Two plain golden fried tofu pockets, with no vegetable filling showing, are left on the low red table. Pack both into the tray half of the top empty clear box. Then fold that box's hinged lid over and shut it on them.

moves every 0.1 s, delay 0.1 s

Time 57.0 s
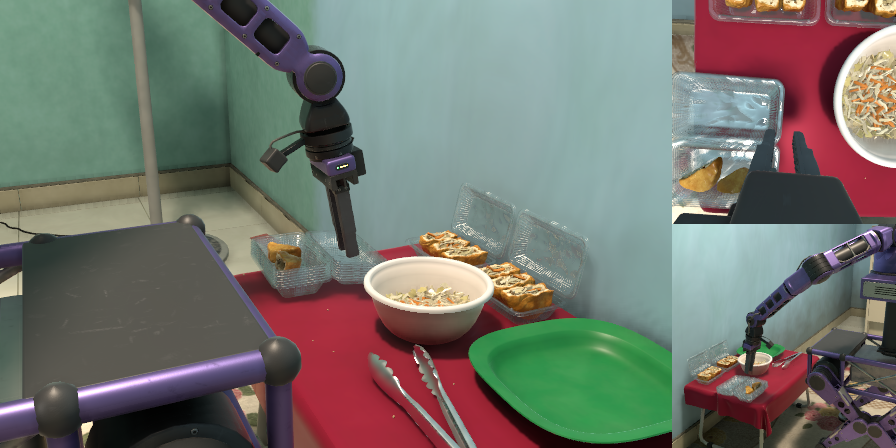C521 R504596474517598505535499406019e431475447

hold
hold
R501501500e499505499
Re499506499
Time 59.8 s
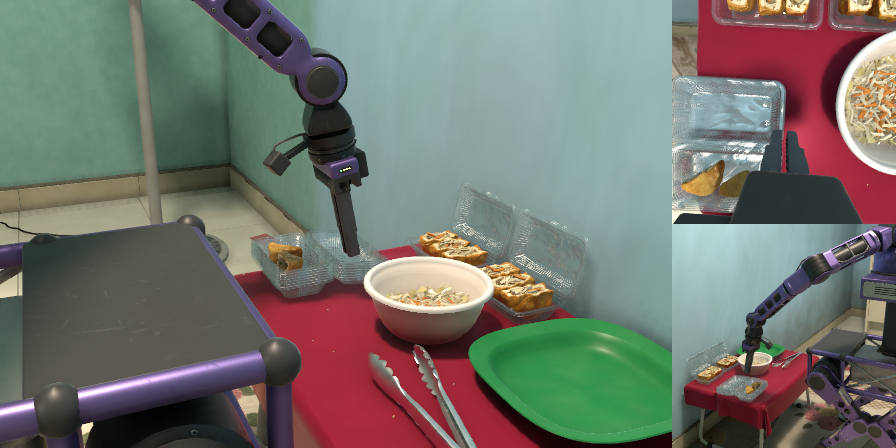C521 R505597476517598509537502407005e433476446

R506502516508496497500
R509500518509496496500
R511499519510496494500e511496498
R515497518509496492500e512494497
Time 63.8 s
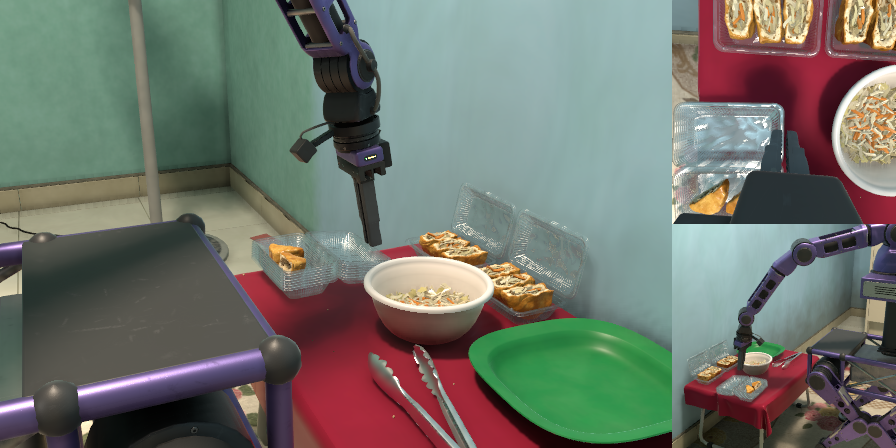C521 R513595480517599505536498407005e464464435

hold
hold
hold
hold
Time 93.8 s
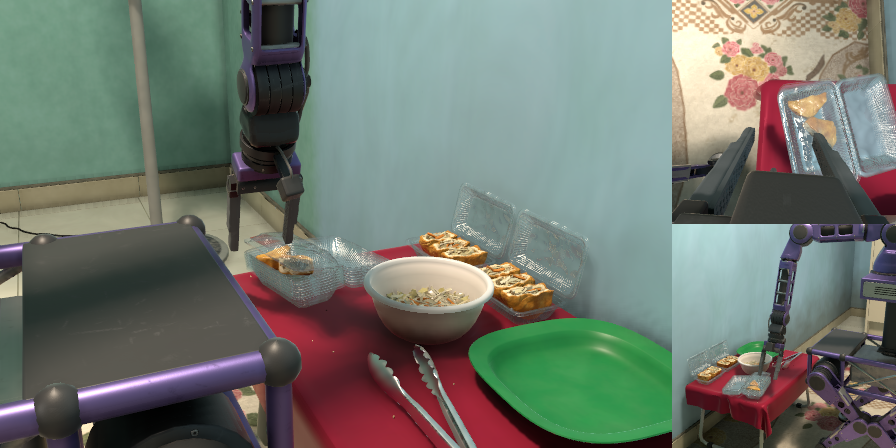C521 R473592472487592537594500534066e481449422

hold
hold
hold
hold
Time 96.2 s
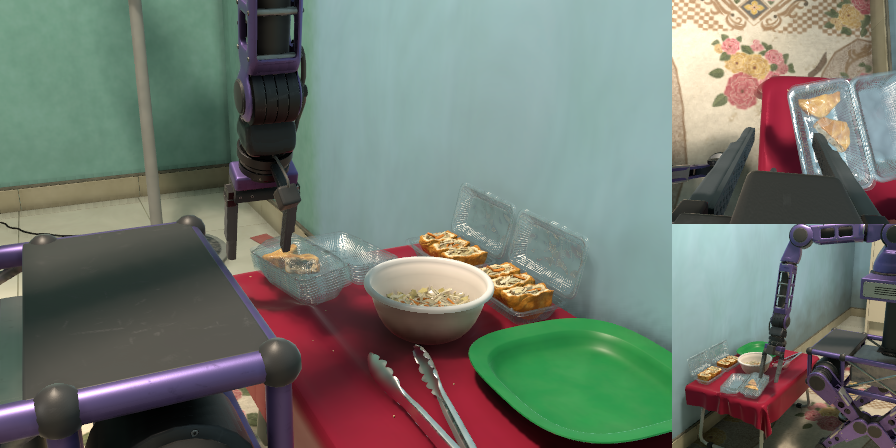C521 R472595472487592536594500534066e480452423

hold
hold
hold
hold
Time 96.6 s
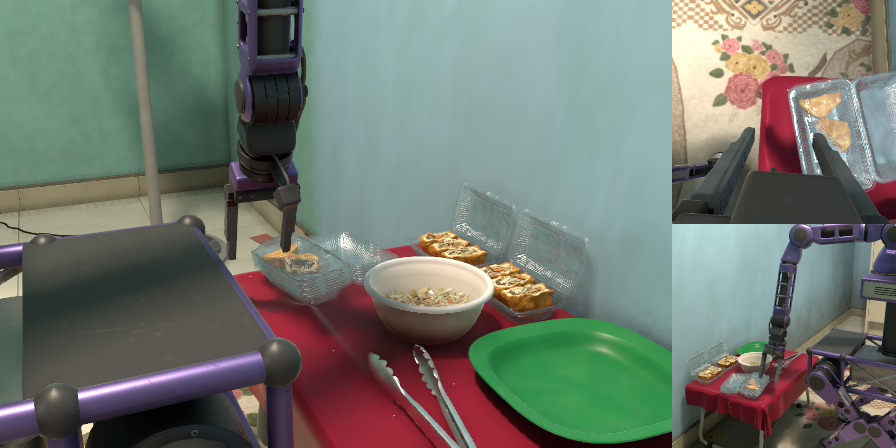C521 R472595472487592536594500534066e480452423

hold
hold
hold
hold
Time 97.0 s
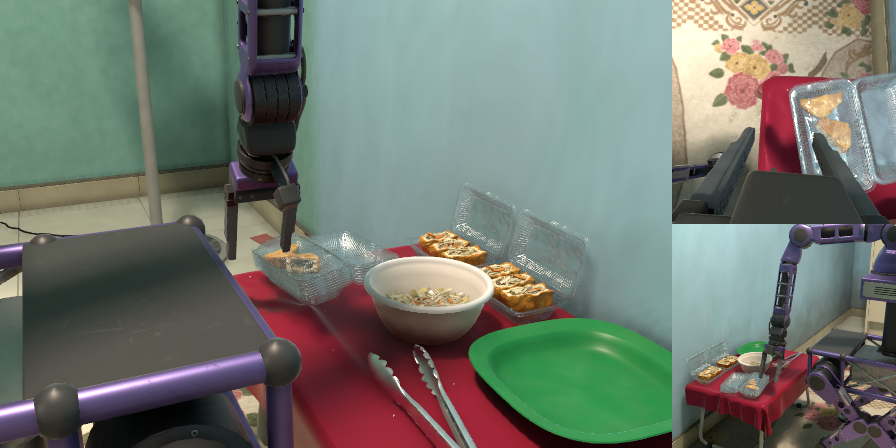C521 R472595472487592536594500534066e480452423

hold
hold
hold
hold
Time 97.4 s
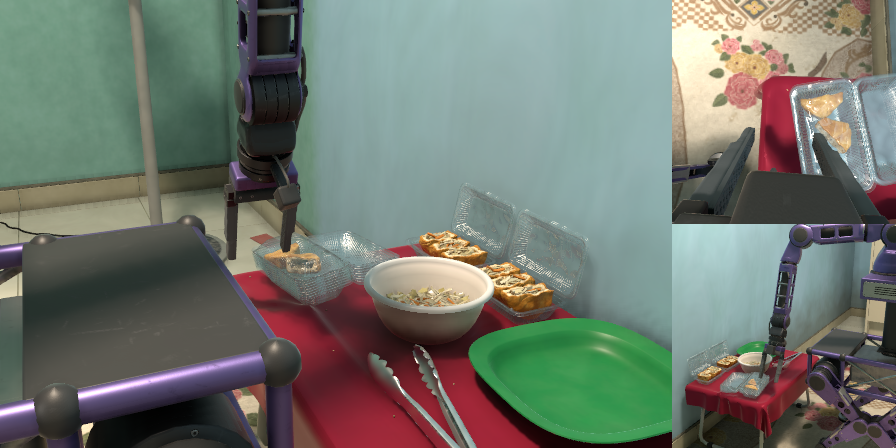C521 R472595472487592536594500534066e480452423

hold
hold
hold
hold
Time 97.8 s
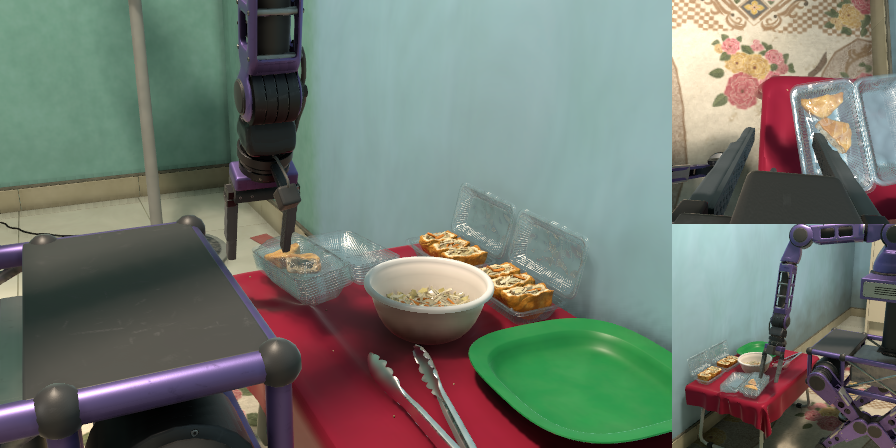C521 R472595472487592536594500534066e480452423

hold
hold
hold
hold
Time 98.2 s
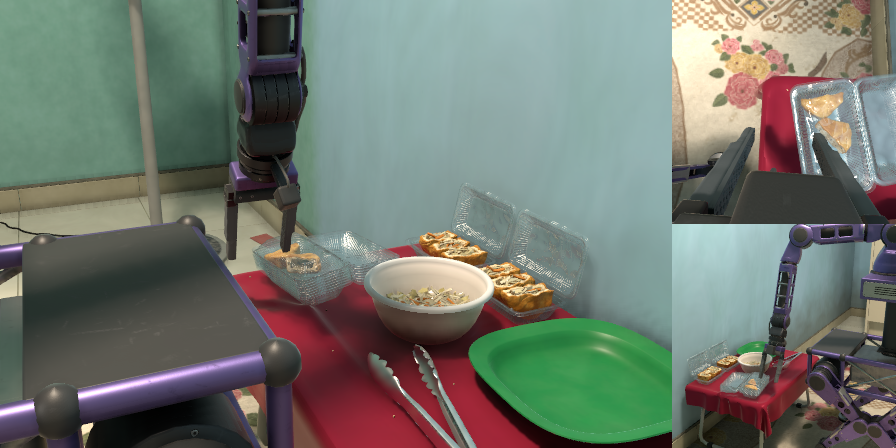C521 R472595472487592536594500534066e480452423

hold
hold
hold
hold
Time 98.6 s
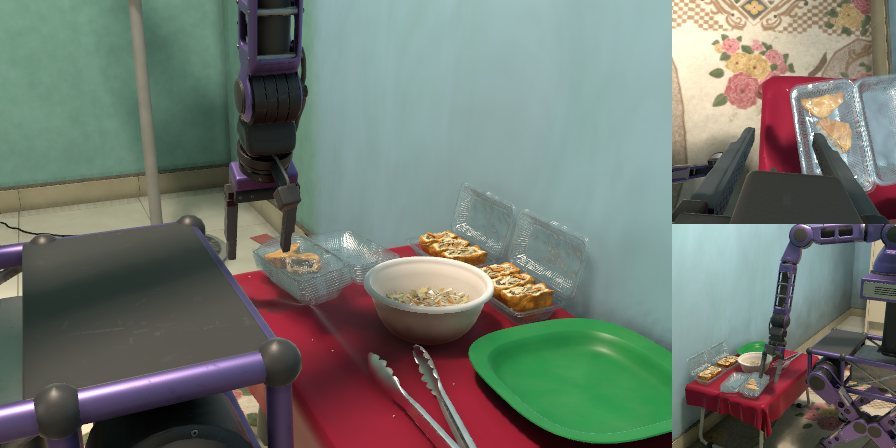C521 R472595472487592536594500534066e480452423

hold
hold
hold
hold
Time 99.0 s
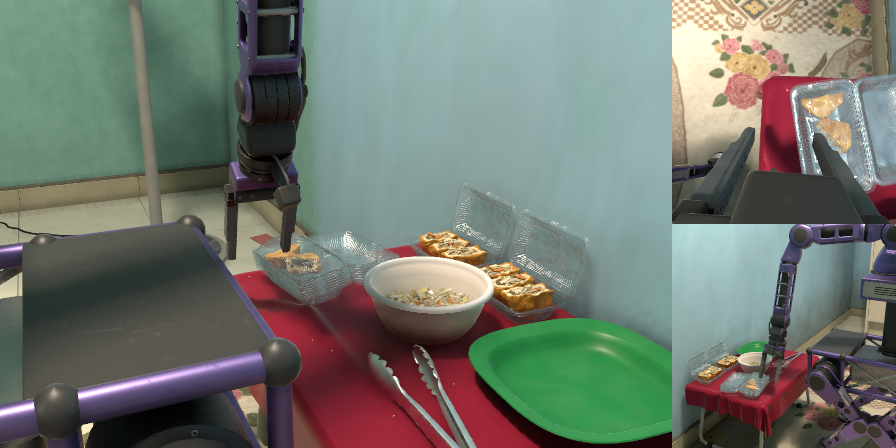C521 R472595472487592536594500534066e480452423

hold
hold
hold
hold
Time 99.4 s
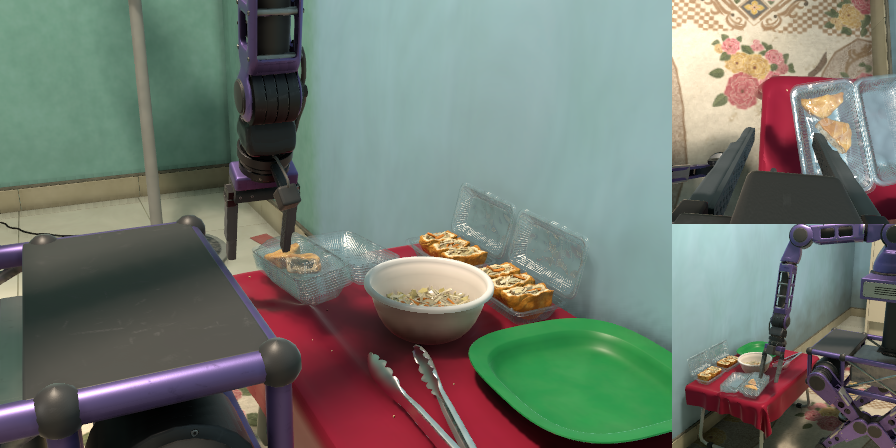C521 R472595472487592536594500534066e480452423

hold
hold
hold
hold
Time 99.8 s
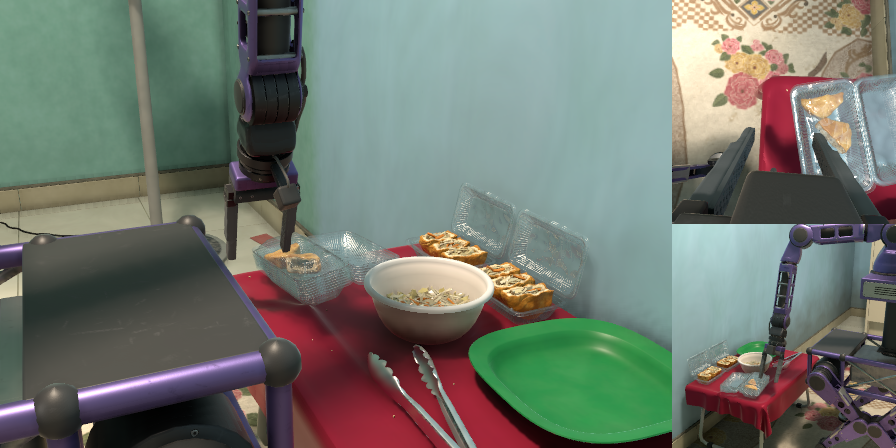C521 R472595472487592536594500534066e480452423

hold
hold
R501498499
R504495496499500500493
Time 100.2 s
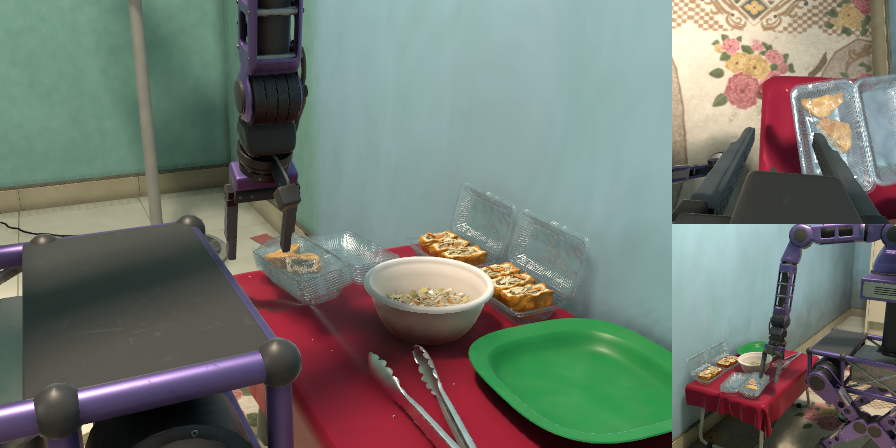C521 R472595472487592536594500534066e480451423

R511494491496500499500e519499475
R520494486494500498487e534509450
R533495481491501496500e533515445
R540497476487501496491e521512458
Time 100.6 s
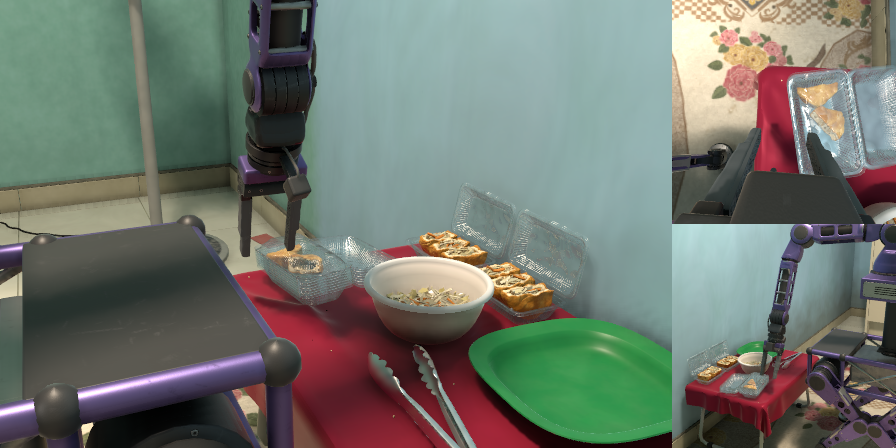C521 R479592467489595530594500534048e491454406

R539502475487500496500
R535507476488500497500
R524515484491500497500
R513524492
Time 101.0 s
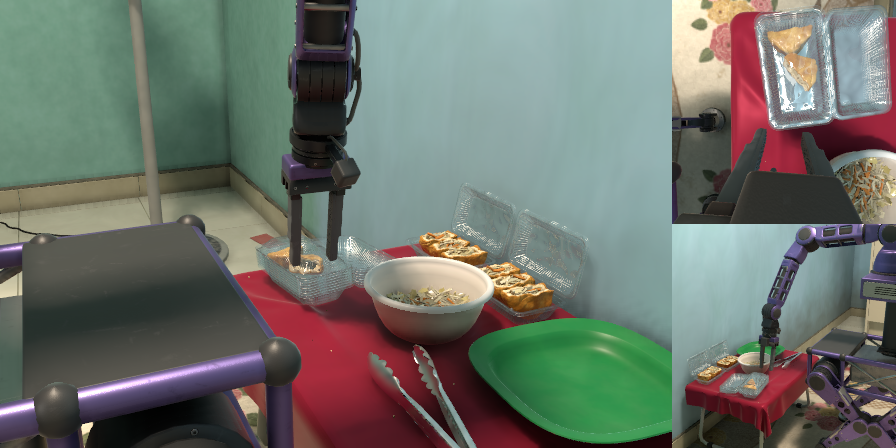C521 R495594458495599513594500533039e494459400

R504528498498500499500
R500525501
R497518507
R496509510
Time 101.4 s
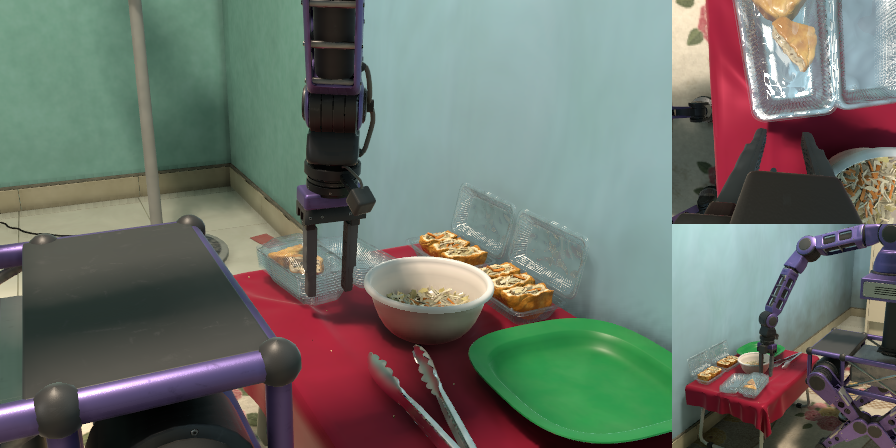C521 R496605457496599509594501534039e490470402

R494503513
R494501514
R493500514
R493500514
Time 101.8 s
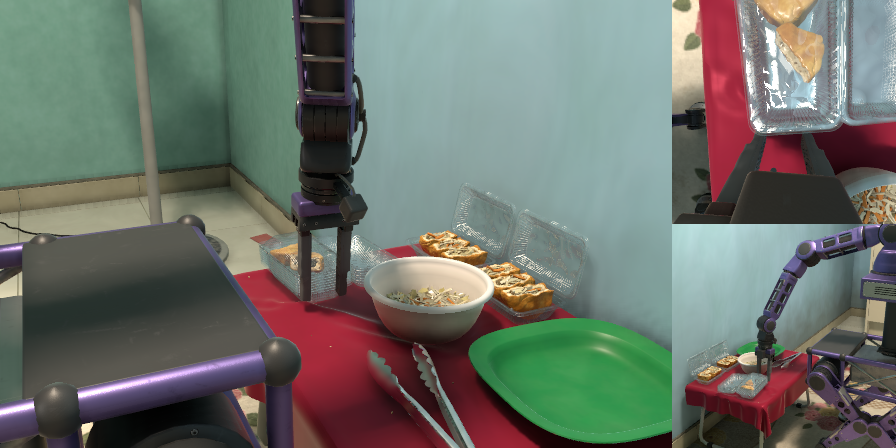C521 R494607462496599509594500534039e487472406

R495500511
R496500508
R499500505
hold
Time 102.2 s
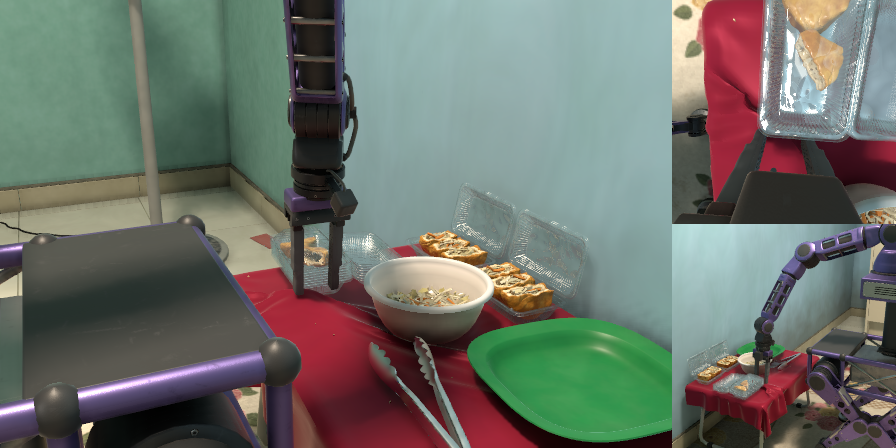C521 R492607467496599509594500533039e486472409

hold
hold
hold
R500499500
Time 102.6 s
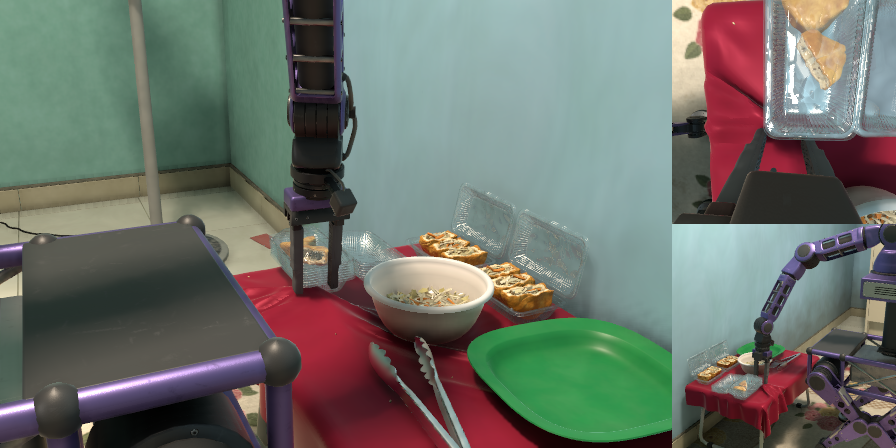C521 R492607467496599510594500533039e486473409

Re502501496
R500499500
hold
hold
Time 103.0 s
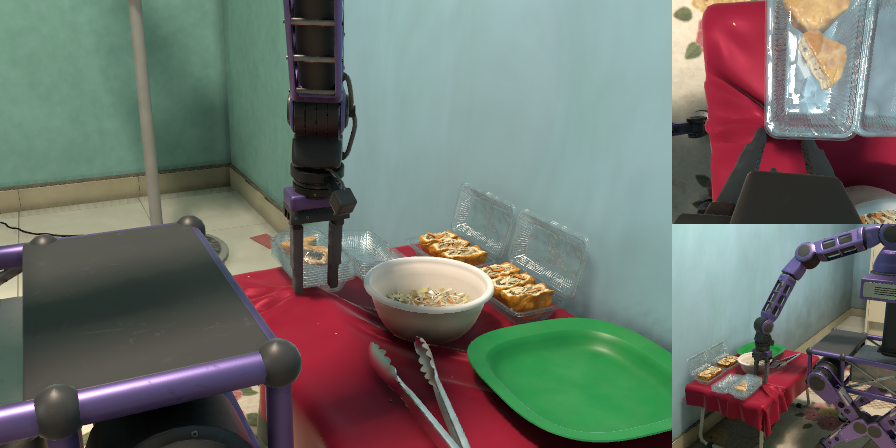C521 R492606467496599510594500533039e486473408

hold
hold
hold
R502499497
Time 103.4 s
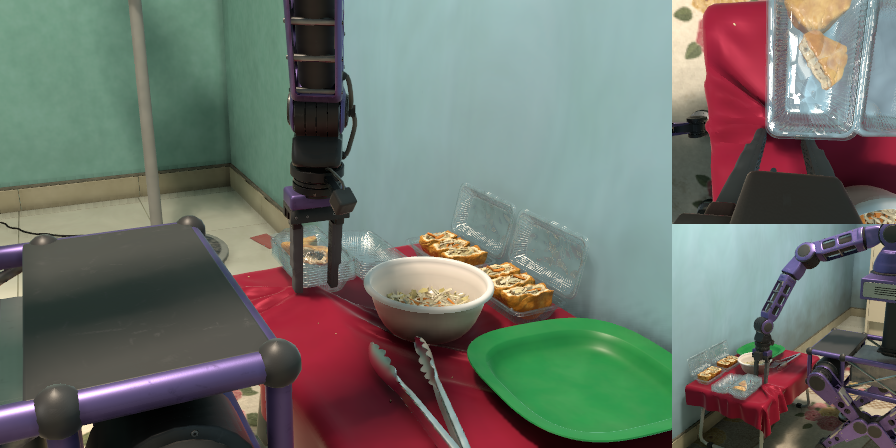C521 R492606467496599510594500533039e486473408

R503495494
R504487492
R504478491501500500503
R504468490
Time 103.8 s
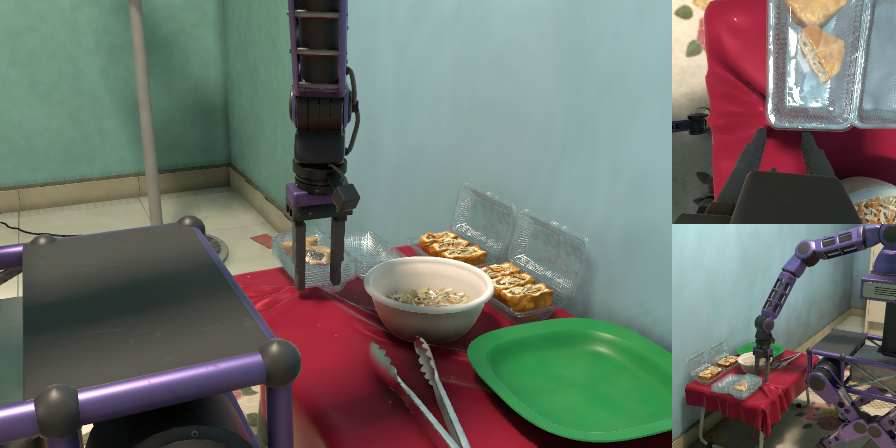C521 R493604465497599510594500533039e488469407

R504461489501500501518
R504458488502500501500
R505457486504500502517
R505459485504500502500
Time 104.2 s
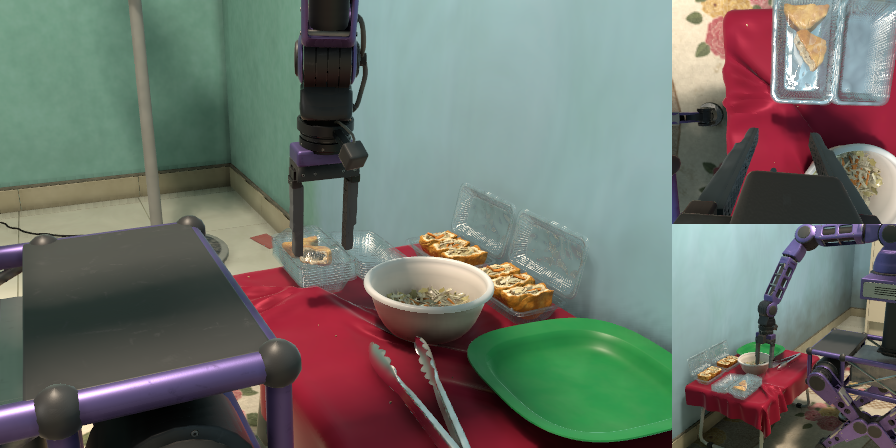C521 R495585459496599513594499533064e495447399

R505462485504500502508e511470467
R503471488504500502500e508479471
R502481492e505487480
R500490497501500501500e502494491
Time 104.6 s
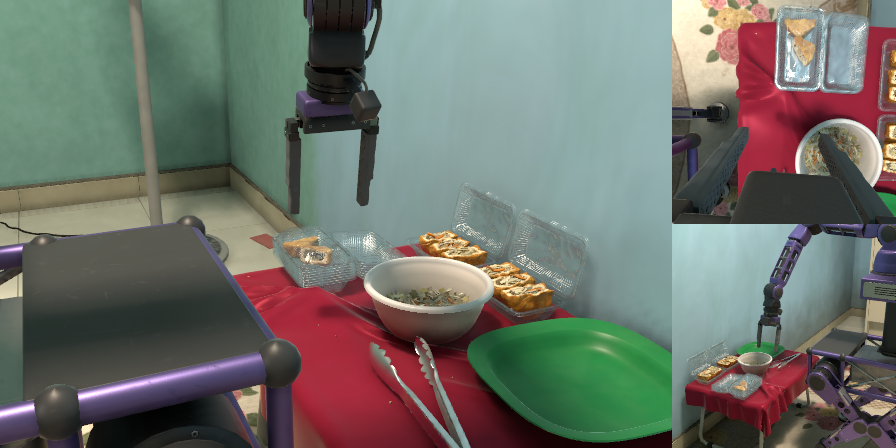C521 R497572454494598519594500533080e498438390

Re501499496
hold
hold
hold
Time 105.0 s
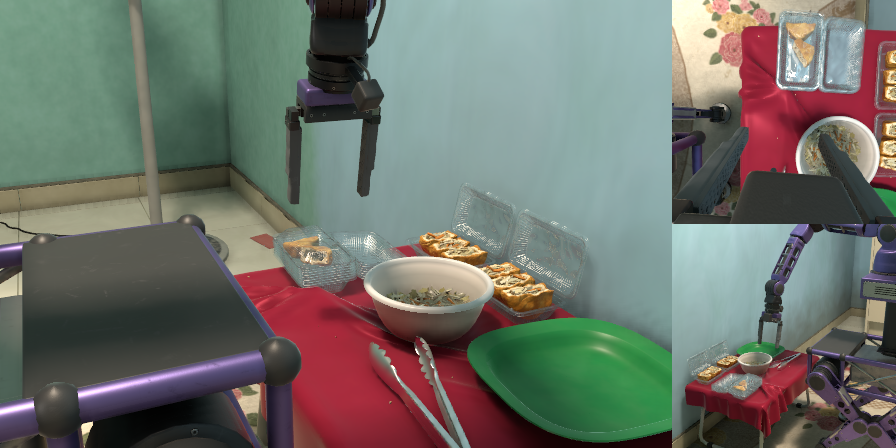C521 R497569453493598520594500533080e499436387

hold
hold
hold
hold
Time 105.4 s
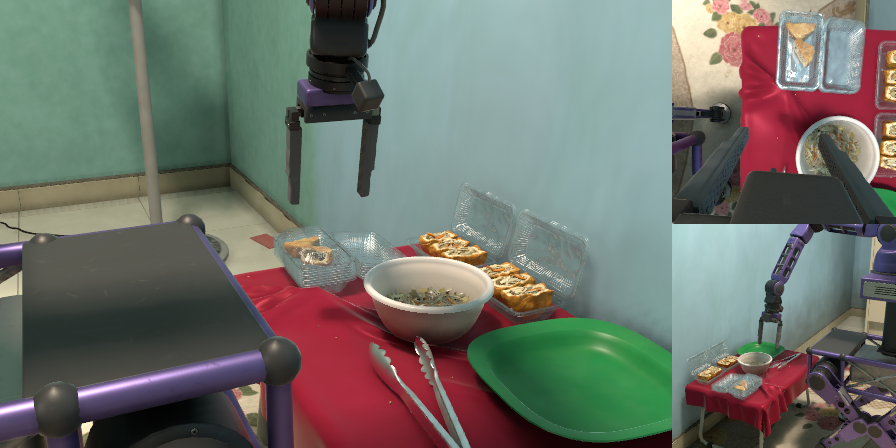C521 R497569453493598520594500533080e499436387

hold
hold
hold
hold
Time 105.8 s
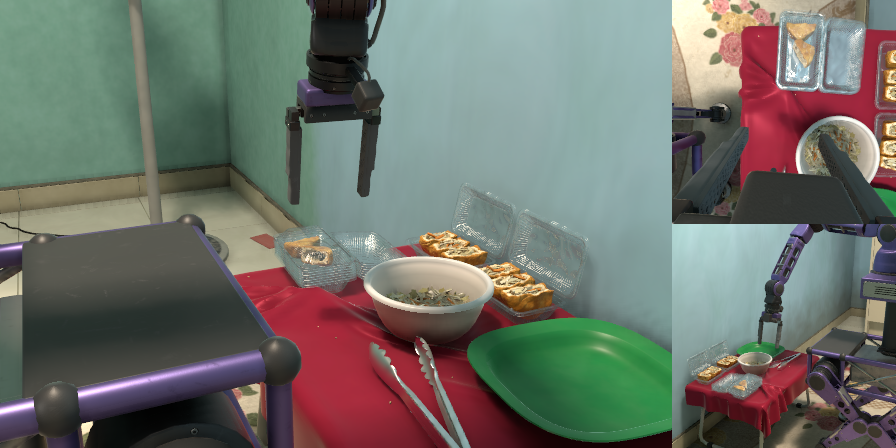C521 R497569453493598520594500533080e499436387

R502501503500503500500
R504503507501508500496
R505505513501514499500
R507506517502519499492
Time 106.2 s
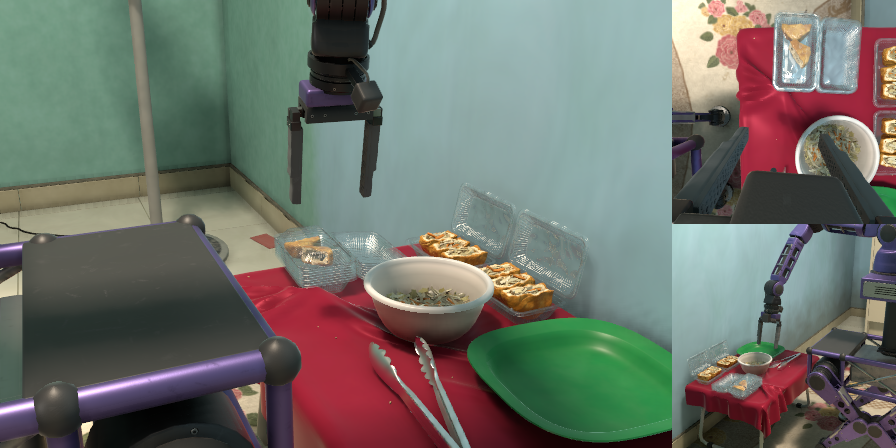C521 R498570455495598521597500525076e498436391

R509506520502521499500
R510507521502523499497
R509508523502524499500
R510508522502524499496
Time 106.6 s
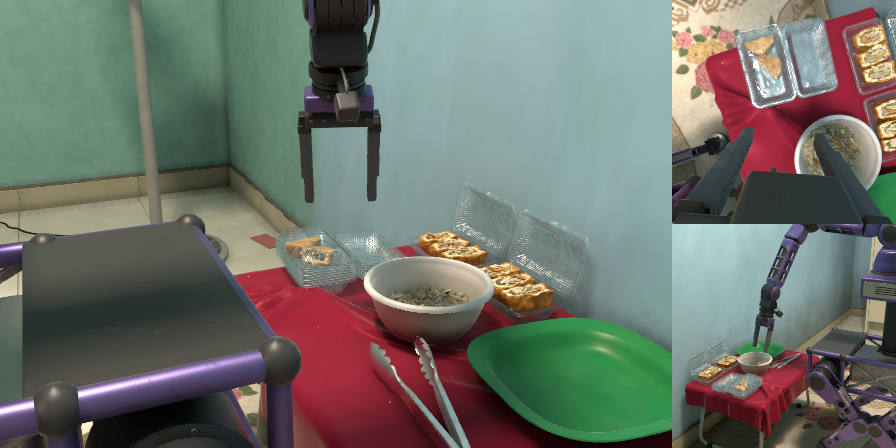C521 R501573463502597523600499497069e494436401

R510507521502524499500
R510507521502524498497
R509508521502525498500
R509508521502525499496
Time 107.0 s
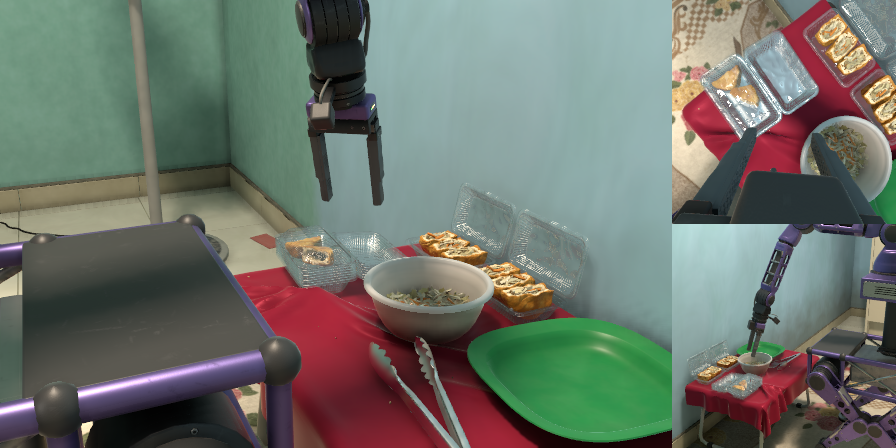C521 R506577473514596523590498457062e482438421

R510508520502524499500
R509508520502524499496
R509507520502524499500
R509508520502524499497
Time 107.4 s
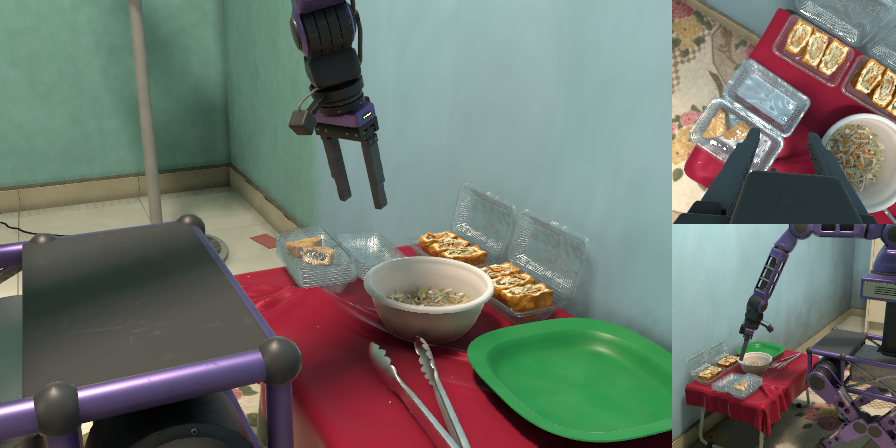C521 R510580482523595519568499427054e474445429

R508510519501522499500
R506512518501519499500
R503516516501514499500
R499520514501508499500
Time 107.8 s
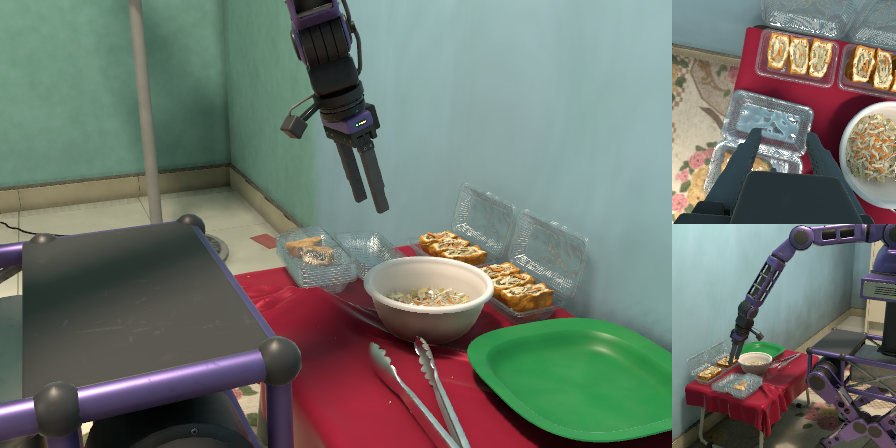C521 R513584489528595513545499411051e470454432

R498524511501504499500
R496525509
R497523505
R498520503
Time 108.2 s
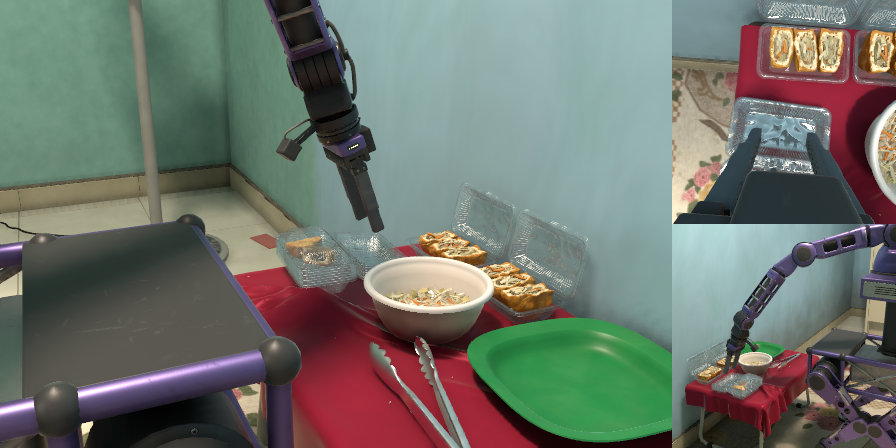C521 R512595495530595512537500407051e464473432

R498518501
R498515500
R499511500
R500507500
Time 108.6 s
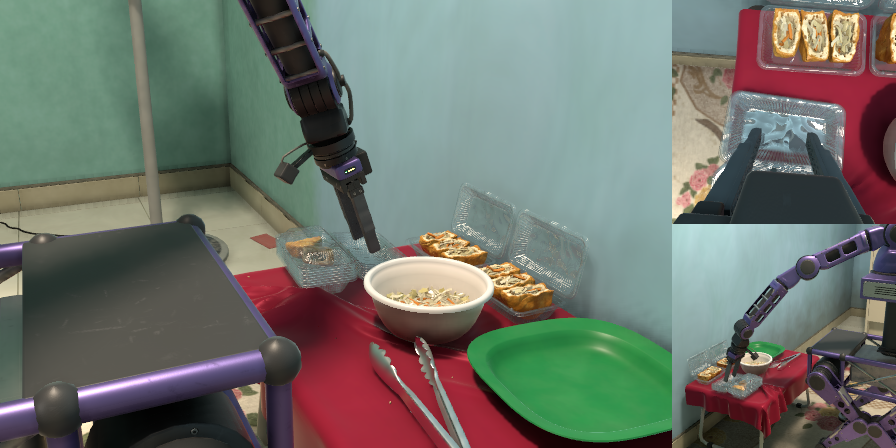C521 R511602495530595512538500407051e460483430

R500504500
hold
hold
hold
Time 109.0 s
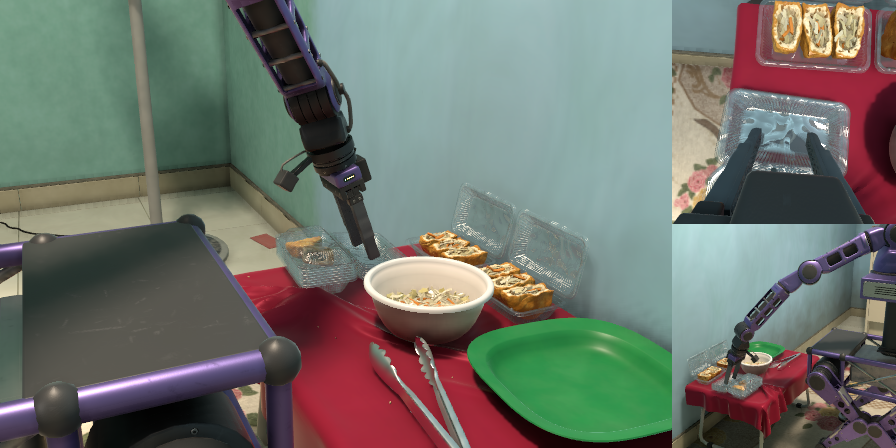C521 R511604495530594512538500407051e459485430

R500500500
R498500499
R496500499
R495499499
R495500499
R494500498
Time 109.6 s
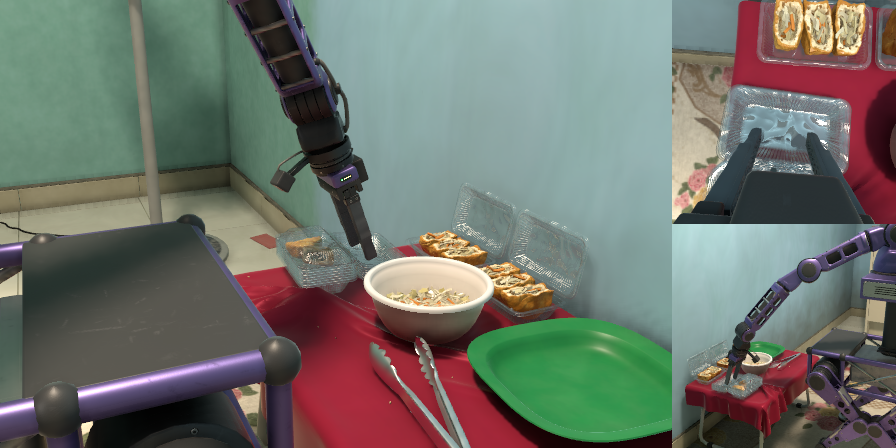C521 R509603494531594512538500407051e460482431

R494500498
R495499498
R494500498
R495499499
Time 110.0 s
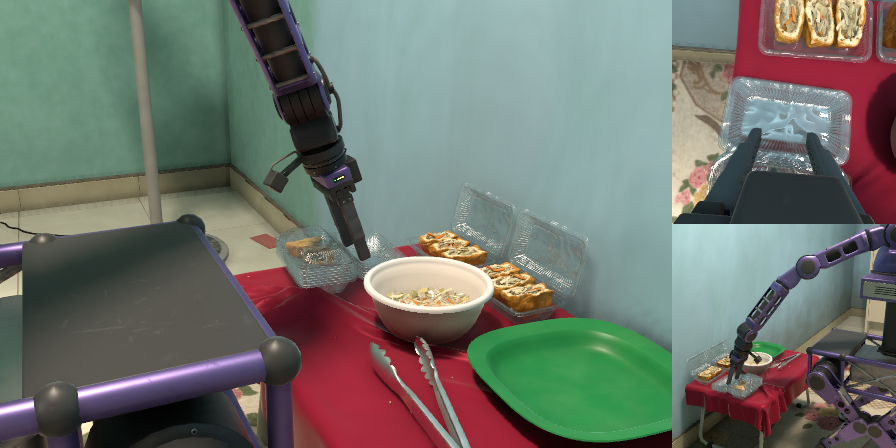C521 R507604494530594512538500407051e460478433

R495500498
R494500498
R494500498
R495500499e502496500
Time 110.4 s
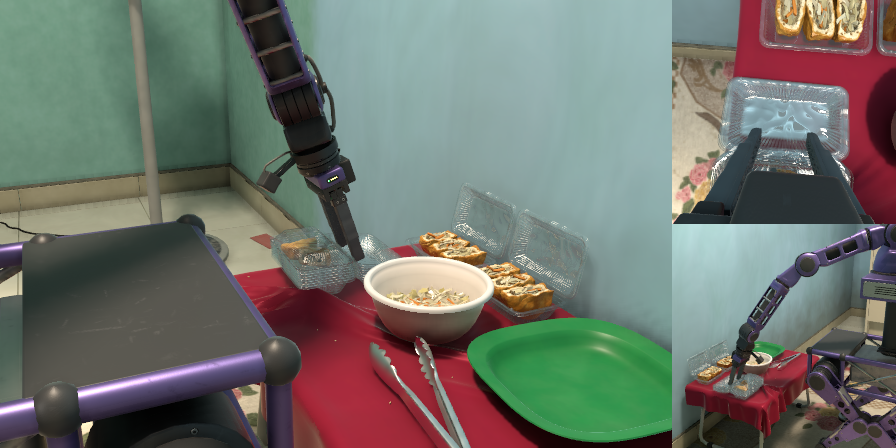C521 R504603493530594512538500407051e460475434

R495500499
R495500498500501501500
R494500498
R495500498
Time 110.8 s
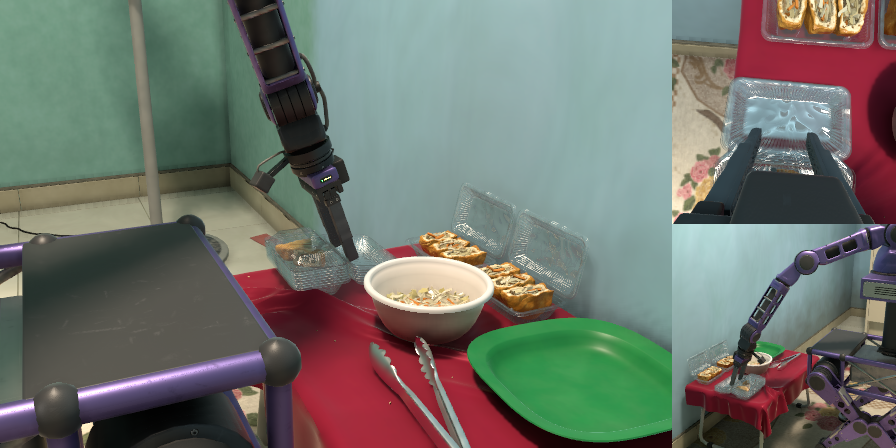C521 R502603492530595512537500407051e460474435

R497500499
R499500500
hold
hold
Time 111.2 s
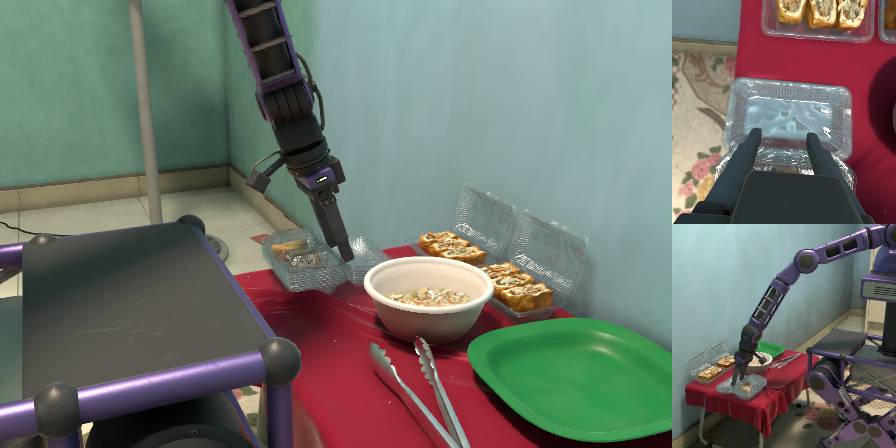C521 R501603492530595512537500407051e460473435

hold
hold
hold
hold
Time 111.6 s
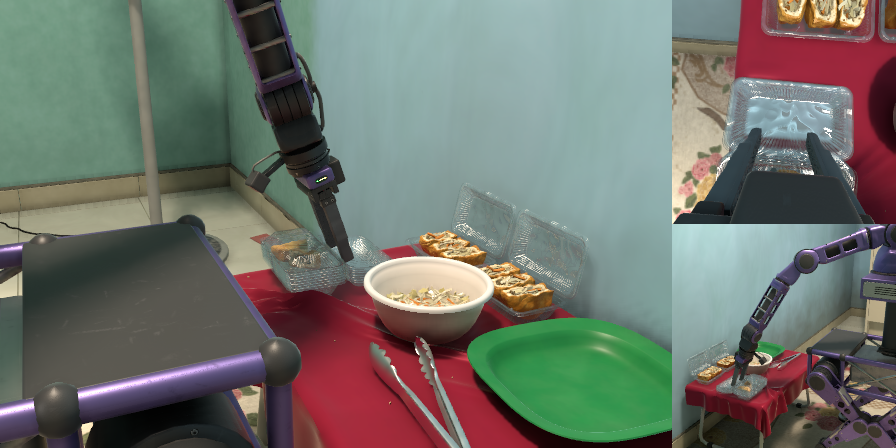C521 R501603492530595512537500407051e460473435

hold
hold
hold
hold
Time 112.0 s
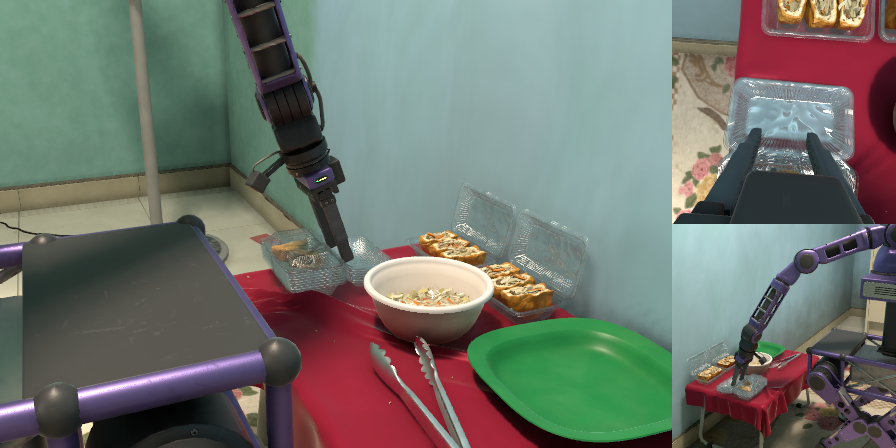C521 R501603492530595512537500407051e460473435

hold
R501499500
R502496501
R504490501500500499500
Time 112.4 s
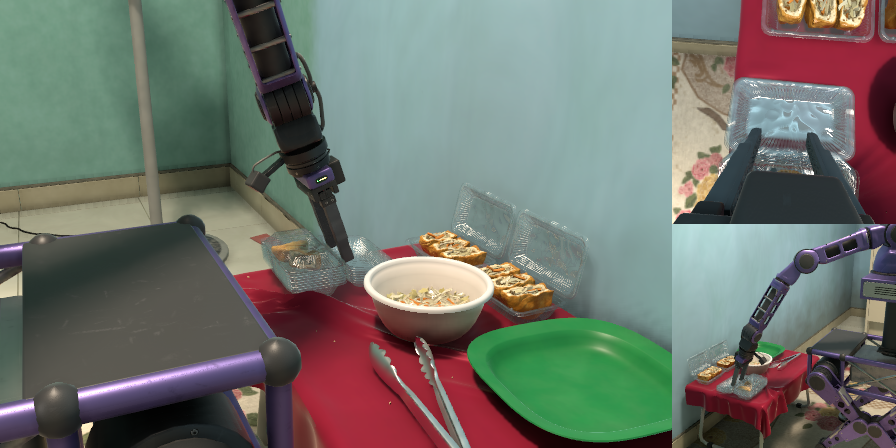C521 R501603492530595512537500407051e460472435

R504485501
R504478501
R503472499500499500505
R502467495
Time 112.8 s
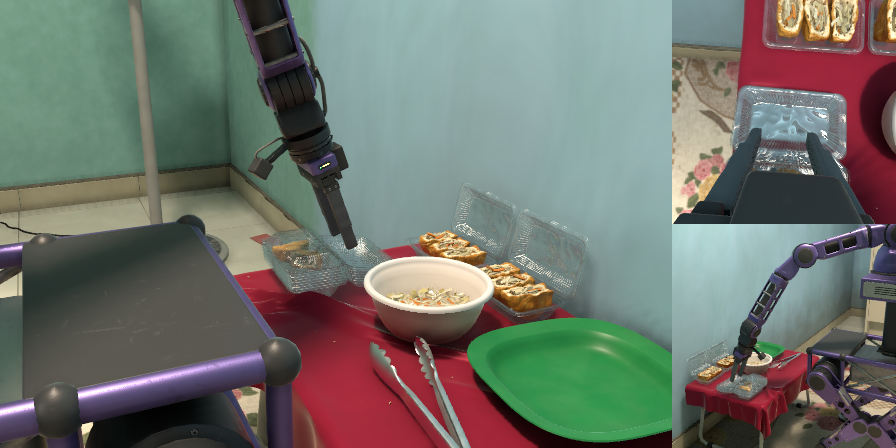C521 R503597492531594512537500407051e461466437

R500465490499500500512
R499463485
R499462481500500500510
R499465480
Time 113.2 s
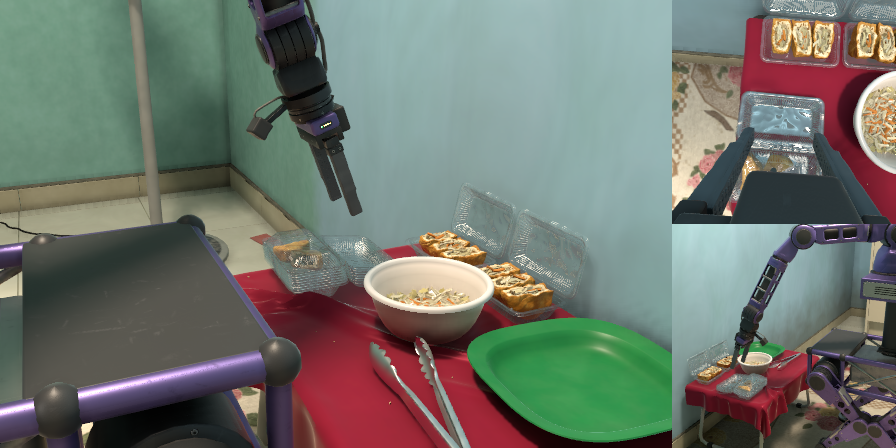C521 R503579487531594513538500407074e461441440

R499468482499500501504
R499476486
R500485491
R499493496
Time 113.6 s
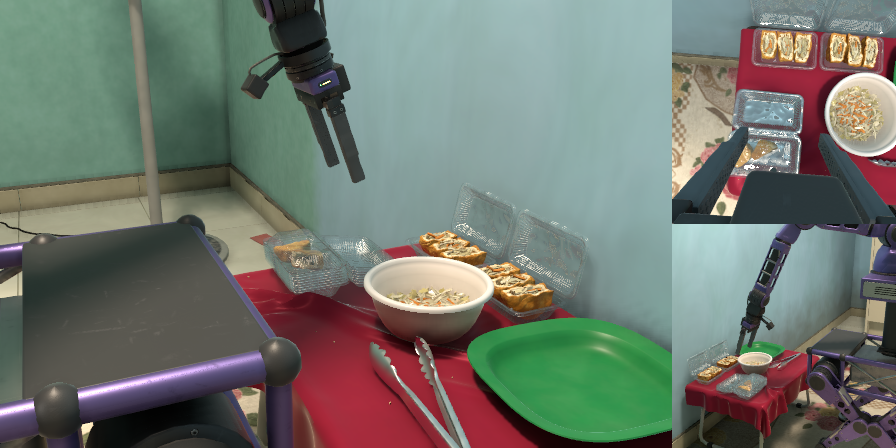C521 R503567480530595512538500407080e460428439

hold
hold
hold
hold
